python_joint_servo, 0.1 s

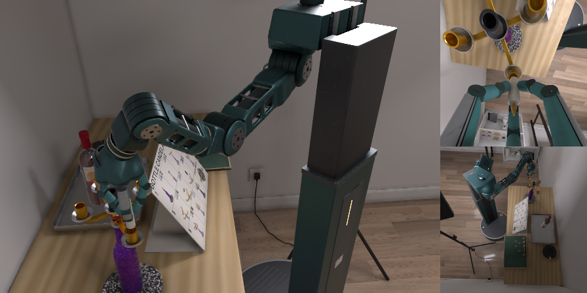R joints -99 73 57 -40 -108 -131, 51 589 388, 1 0 -100, -87 -50 -1, 13, tips 0 -15 152, 14 8 152, -12 7 152. Torso joints 649. Base. Camera -511 856 901, 61 -59 -52, -70 -71 -2
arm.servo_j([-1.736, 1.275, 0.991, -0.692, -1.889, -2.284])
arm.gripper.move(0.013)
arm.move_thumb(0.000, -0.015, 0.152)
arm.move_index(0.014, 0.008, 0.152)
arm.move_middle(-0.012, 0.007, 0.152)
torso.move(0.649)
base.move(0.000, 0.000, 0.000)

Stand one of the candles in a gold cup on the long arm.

arm.servo_j([-1.727, 1.261, 0.985, -0.679, -1.877, -2.275])
arm.gripper.move(0.000)
arm.move_thumb(0.000, -0.005, 0.147)
arm.move_index(0.001, -0.002, 0.144)
arm.move_middle(0.001, -0.002, 0.144)
